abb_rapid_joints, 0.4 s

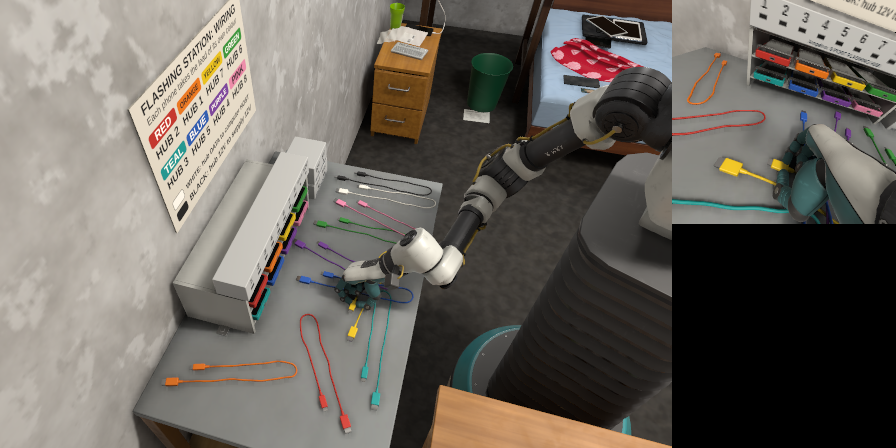R joints -12 32 100 -7 -66 99, 391 -480 795, 33 7 -94, 22 -98 1, 0, tips 18 35 106, 19 56 107, 6 44 63, -10 41 57, -22 41 51. Torso joints 375. Base. Camera 873 -148 1768, -51 -40 -76, -62 78 0
MoveAbsJ [-11.6,31.8,99.8,-7.5,-66.1,99.0], vmax, fine, tool0;
g_MoveTo 0.2;
Set_thumb [17.5,35.0,105.6];
Set_index [18.7,56.0,107.3];
Set_middle [6.4,44.3,63.1];
Set_ring [-9.9,40.9,57.3];
Set_little [-21.5,41.2,51.5];
Set_torso [374.8];
Set_base [0.0,0.0,0.0];

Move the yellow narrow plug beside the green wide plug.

MoveAbsJ [-11.8,33.5,101.6,-6.4,-69.4,101.5], vmax, fine, tool0;
g_MoveTo 0.0;
Set_thumb [19.6,52.5,96.0];
Set_index [22.2,39.5,96.9];
Set_middle [6.4,44.6,62.7];
Set_ring [-10.2,42.2,56.0];
Set_little [-21.3,41.5,50.8];
